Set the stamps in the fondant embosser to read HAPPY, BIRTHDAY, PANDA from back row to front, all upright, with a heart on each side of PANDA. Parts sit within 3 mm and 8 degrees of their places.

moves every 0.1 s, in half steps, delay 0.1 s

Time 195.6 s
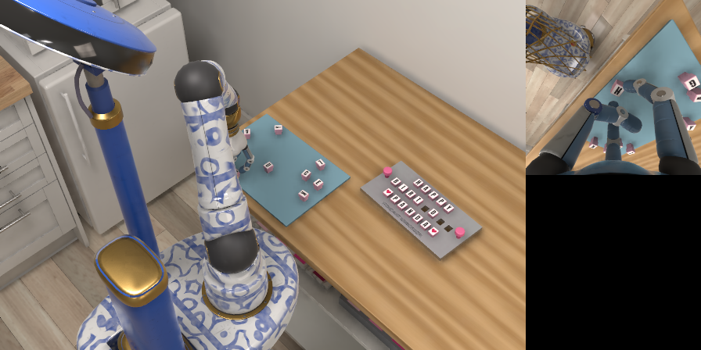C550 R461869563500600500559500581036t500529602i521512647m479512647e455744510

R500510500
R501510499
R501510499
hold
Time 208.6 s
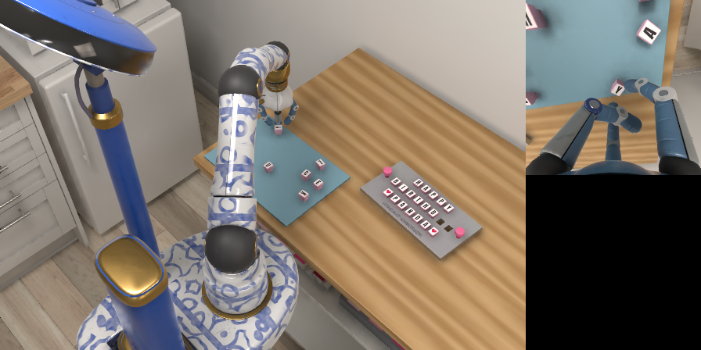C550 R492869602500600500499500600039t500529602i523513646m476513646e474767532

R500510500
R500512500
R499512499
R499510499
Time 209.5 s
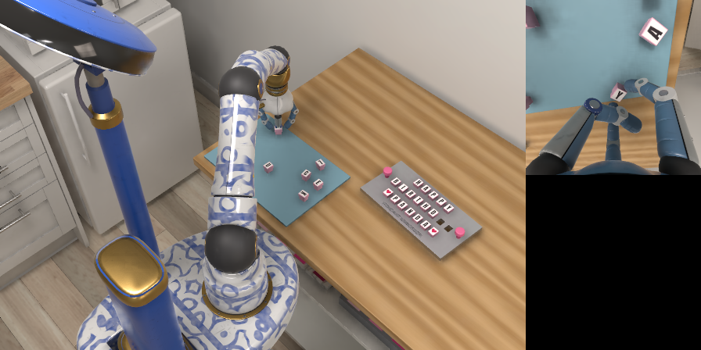C550 R492873602500600500499500600039t500529602i523513646m476513646e474769533

Rm505498501
Ri495497501m505497501
Ri495497501m505497501
Ri495497501
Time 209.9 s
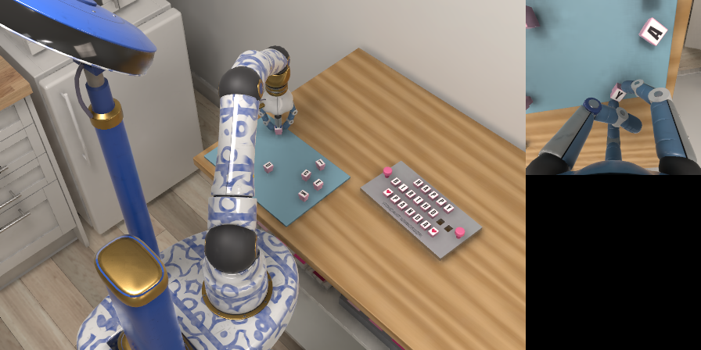C550 R492873602500600500499500600032t500529602i519511647m481511647e474769533

Rm505497500
Ri495498500m505498500
Ri494499500m506499500
Ri493501500m506500500
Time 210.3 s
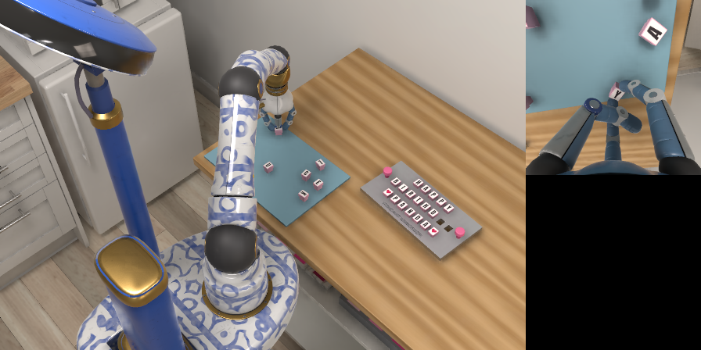C550 R492872602500600500499500600029t500529602i517508649m483508649e474769533

Ri492501499m508501500
hold
R500496500
R500472500
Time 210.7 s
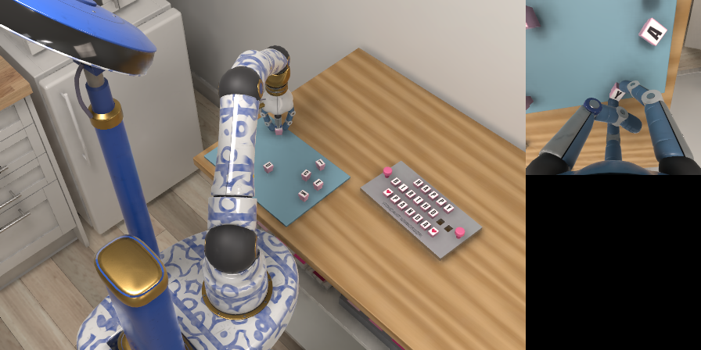C550 R492872602500600500499500600029t500529602i516510651m483510651e474769533

R501448499500502500500
R506450492500506500500
R516466485500512500500
R539482468499526501500
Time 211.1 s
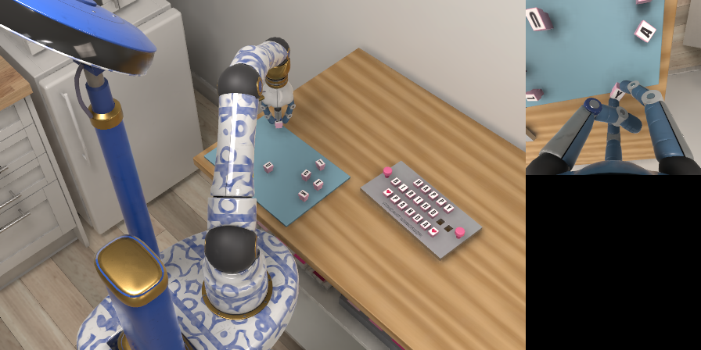C550 R493864601500600501501499600029t500529602i517510651m483511652e474765530

R564488449500542503500
R584492431501556501500
R596496421500566500500
R599500418499568501500
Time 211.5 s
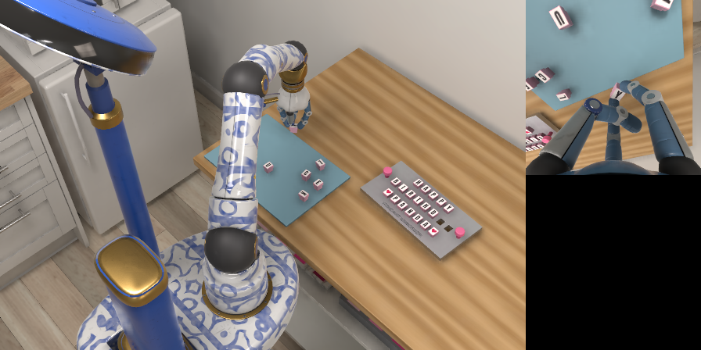C550 R505861591500600501529499596029t500529602i516510651m484511652e478758525

R600500417500568503500e528482478
R600500417500568503500
R597500420499568501500
R600500420499568501500
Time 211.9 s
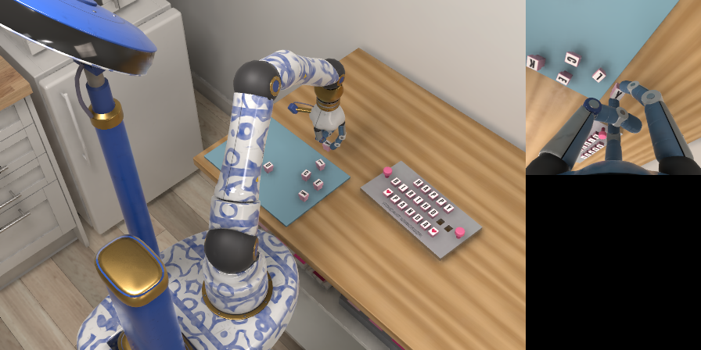C550 R527861574498600502572500569029t500529602i516510651m484511652e484754520

R600500417499570501500
R600500417499570501500
R599500418499568501500
R600500417499568501500
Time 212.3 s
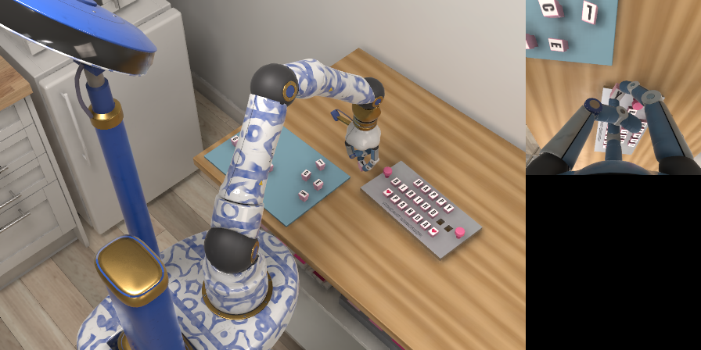C550 R548862556498600502597502524028t500529602i516510651m484511652e493753516

R600500417499568501500
R601500418499568501500e551526495
R601500418499568501500e554532492
R599502418499568501500e560536487
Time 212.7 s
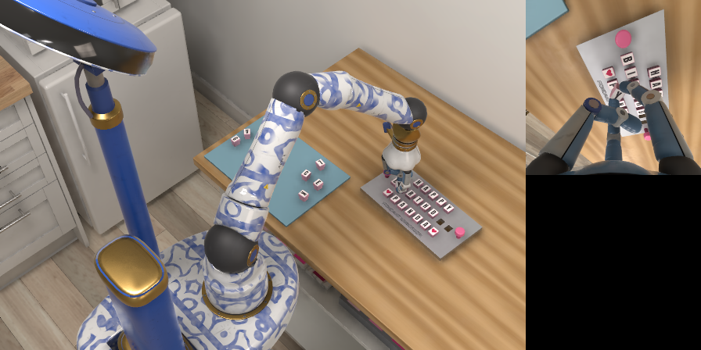C550 R570862538497600502596503473028t500529602i516510651m484511652e505758514

R596504421499566501500e563540484
R588512427500560500500e563544484
R575520439500550500500
R549520459500532500500
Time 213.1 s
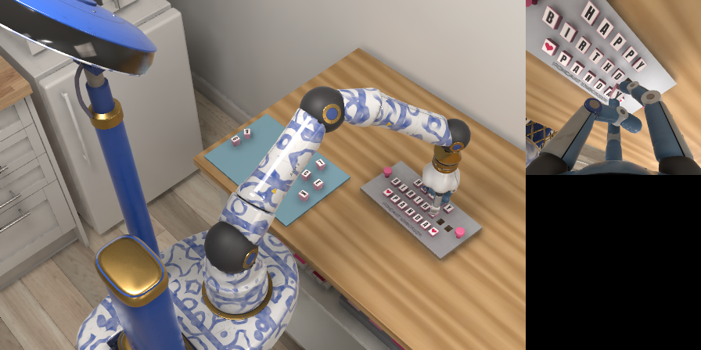C550 R590863522497600503572504431028t500529602i515510651m484510652e518766511

R524514479500518500500
R507508493
hold
R500500500
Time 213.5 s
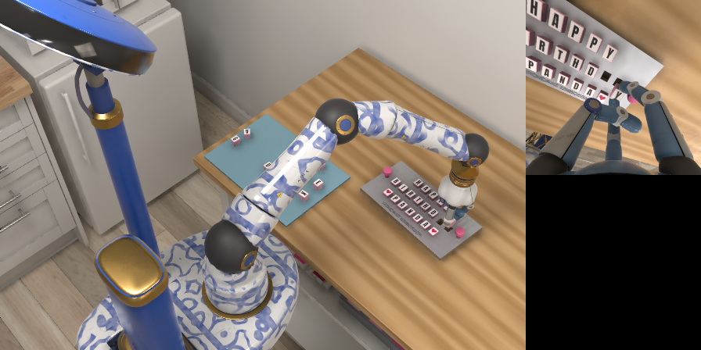C550 R597866516496600503560505420028t500529602i515510651m484511652e524772509

hold
hold
R500504500500502497500
R501508501502502496500
R501510501
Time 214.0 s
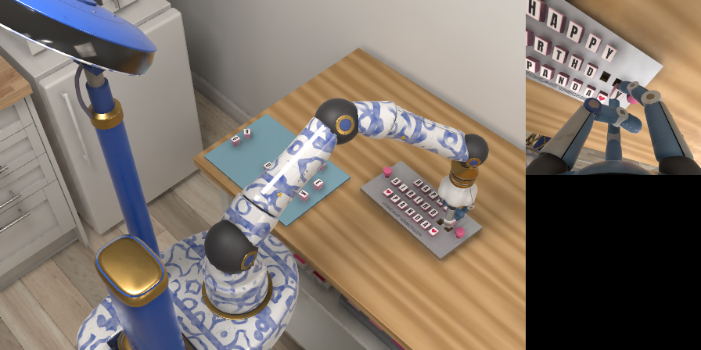C550 R597867516498600503560504420028t500529602i515510651m484511652e524771509

R500510500501500499500
R500512500
R500510500
R500508500
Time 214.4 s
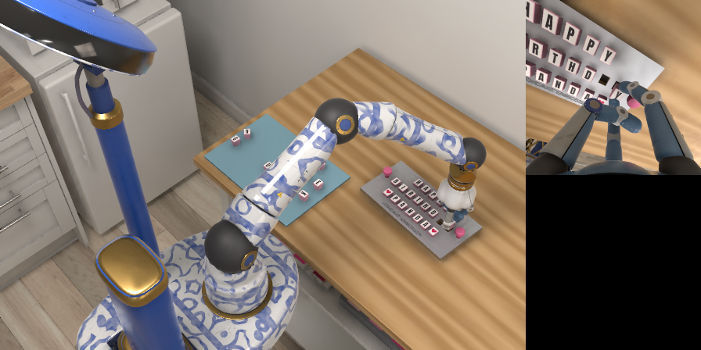C550 R598869516499600505559504420028t500529602i515510651m484511652e524772509

R500506500
R499504501
R499506501
R500508500
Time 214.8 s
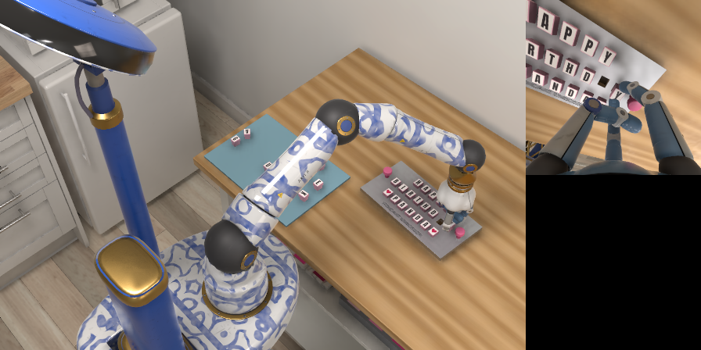C550 R598871516499600505559504420028t500529602i515510651m484511652e525773509

R501510499
hold
hold
hold
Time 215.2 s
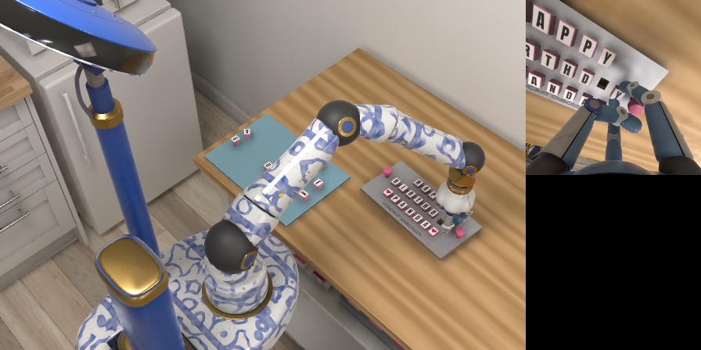C550 R598872516499600505559504420028t500529602i515510651m484510652e525773509

Ri504502499m496502499
Ri505502499m495502499
hold
Ri503502500
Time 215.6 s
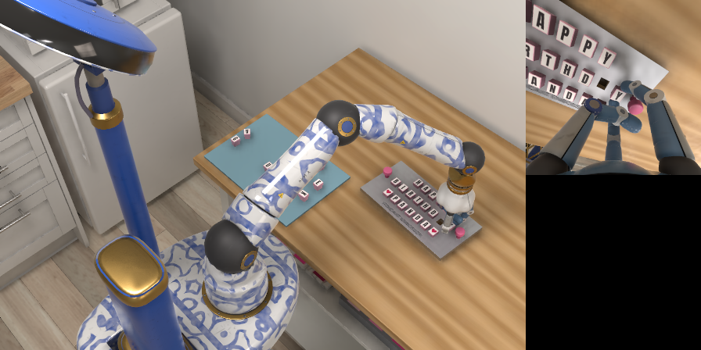C550 R598872516499600505559504420032t500529602i518511650m481512651e525773509

Ri501500500m500500499
Ri500500498m500500498
hold
Ri500500499m500500499
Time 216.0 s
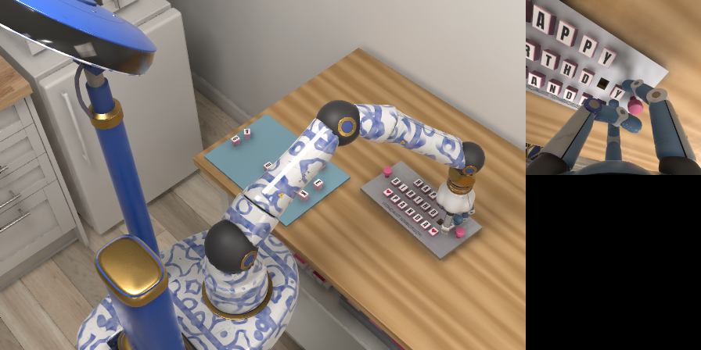C550 R598872516499600505559504420034t500529602i520512649m480512649e525773509

hold
Ri501500500
hold
hold
Ri503502499m496502499
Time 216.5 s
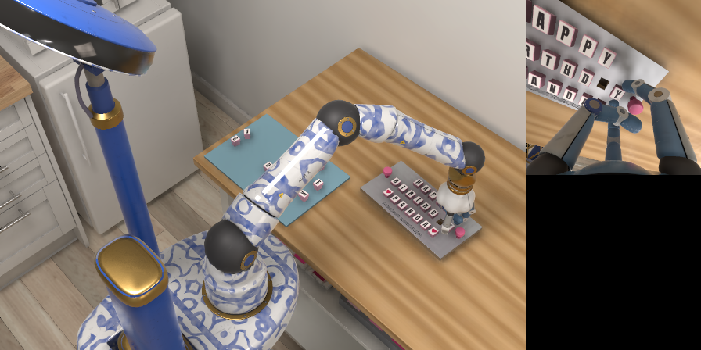C550 R598872516499600505559504420034t500529602i520512648m480512649e525773509

hold
Ri502501499
Rm499500498
Rm500499499
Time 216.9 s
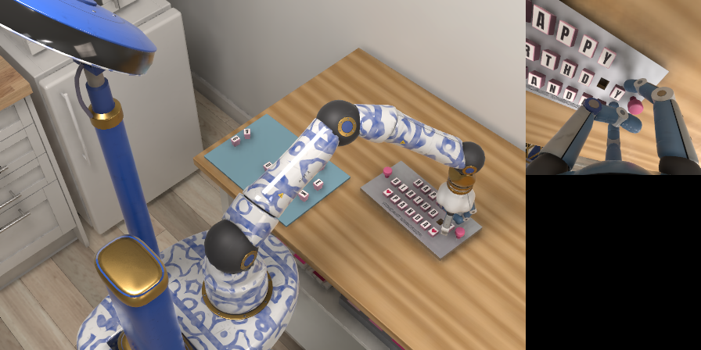C550 R598872516499600505559504420038t500529602i523513647m477514648e525773509

hold
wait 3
R500480500
R497464500
R491466502
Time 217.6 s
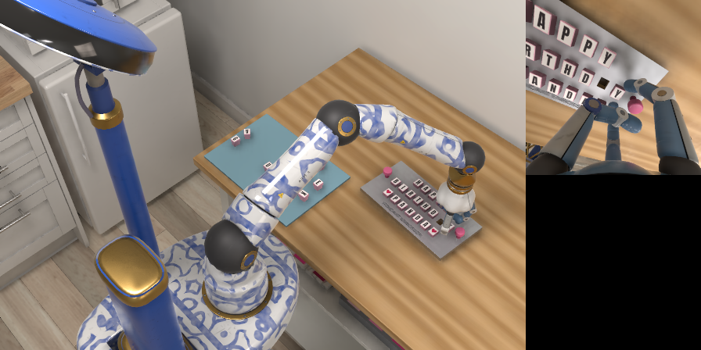C550 R598871516499600505559504420038t500529602i522513647m477513647e525773509

R482480510500496500500
R460488527500492500500
R436492543500486500500
R416496556499482499500
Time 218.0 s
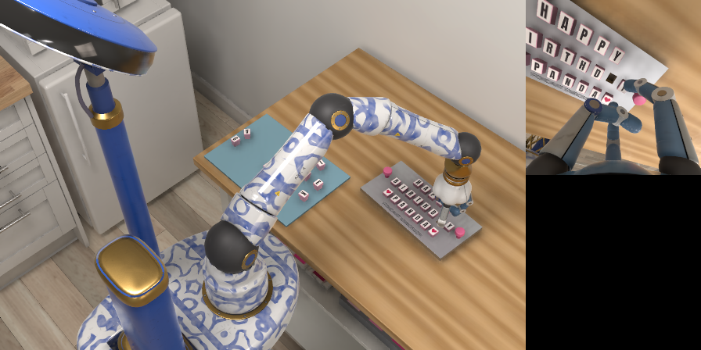C550 R593866519499600505562504421038t500529602i523513647m477513647e520767510

R402498565497480500500
R397500567497478500500e425468529
R397500567499478501500e426474525
R397500567499478501500
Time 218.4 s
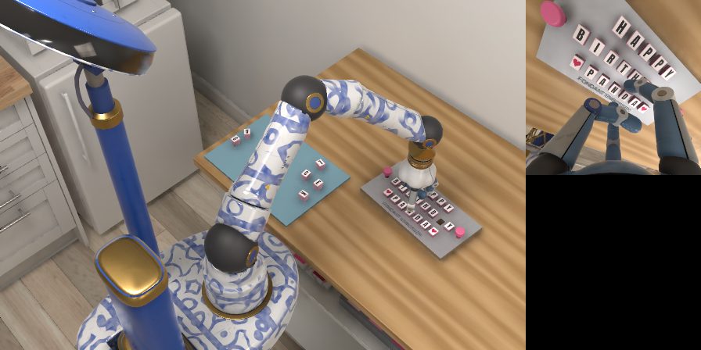C550 R574865532500600504573502431038t500529602i523513647m477513647e505759515

R398498566499478501500
R397500567500478500500
R397500567500478500500
R400500568499478501500
